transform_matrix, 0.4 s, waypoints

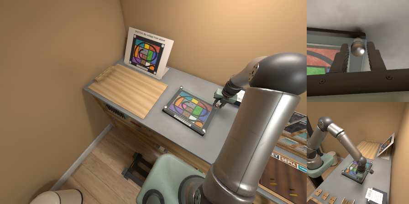R 572 43 55, 1 0 -100, 9 -100 0, 31. Base. Camera -6 188 690, 49 30 -82, 53 -85 0
matrix: 0.996 0.093 0.005 0.572 0.093 -0.996 0.000 0.043 0.005 0.000 -1.000 0.055; gripper: 0.031
base: 0.000 0.000 0.000

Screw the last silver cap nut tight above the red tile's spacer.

matrix: 0.492 0.871 -0.005 0.572 0.871 -0.492 0.001 0.043 -0.001 -0.005 -1.000 0.055
